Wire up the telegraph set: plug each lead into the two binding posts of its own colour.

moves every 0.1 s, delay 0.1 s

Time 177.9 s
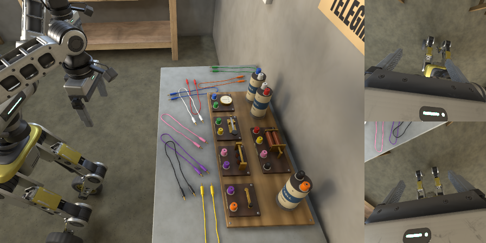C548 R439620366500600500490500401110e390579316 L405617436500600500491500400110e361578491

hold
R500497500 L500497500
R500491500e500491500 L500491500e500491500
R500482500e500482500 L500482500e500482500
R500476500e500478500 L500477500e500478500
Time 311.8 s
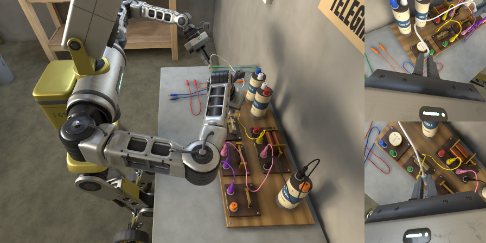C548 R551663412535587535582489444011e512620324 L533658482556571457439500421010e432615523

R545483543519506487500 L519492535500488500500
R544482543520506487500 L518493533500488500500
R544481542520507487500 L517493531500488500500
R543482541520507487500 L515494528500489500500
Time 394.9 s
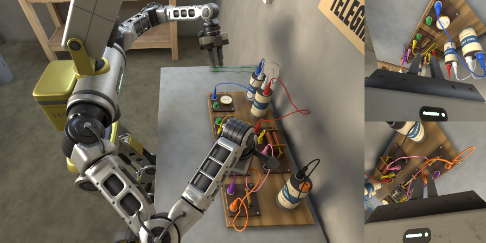C548 R557661341538592507465521409011e490637289 L537651460519587454592500539024e464622517

R557479484487486475500
R554479484487486475500
R549481486487486476500
R540489489489488479500
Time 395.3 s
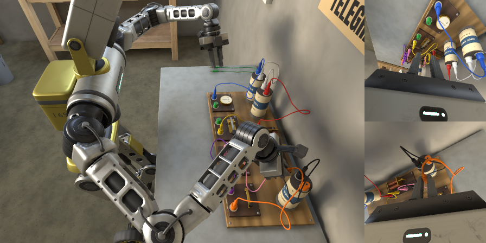C548 R581652334568573501491510401011e491635289 L537652460519587454592500539024e464622517

R530498492492491483500
R519509495496495490500
R510515497499498496500
R504511499
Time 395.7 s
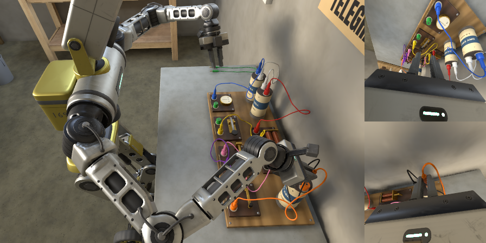C548 R593652331582558503504500400011e490637289 L537652460519587454592500539024e464622517

hold
hold
hold
R500501500
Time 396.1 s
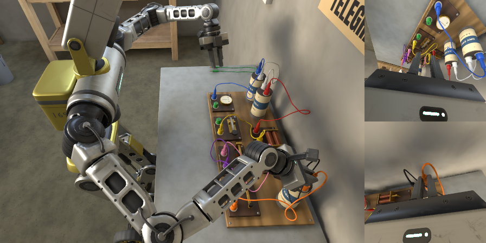C548 R593654331582558503504500400011e490638289 L537652460519587454592500539024e464622517

hold
R500501500
R499503500
R499505501
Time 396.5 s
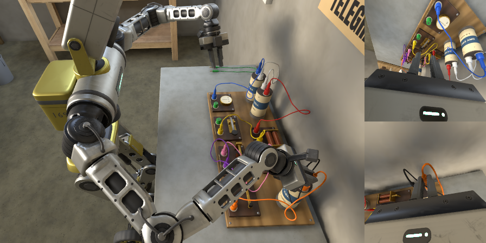C548 R593654331582558503504500400011e490638288 L537652460519587454592500539024e464622517

R499505500
R500505500
R500503500
R499501501
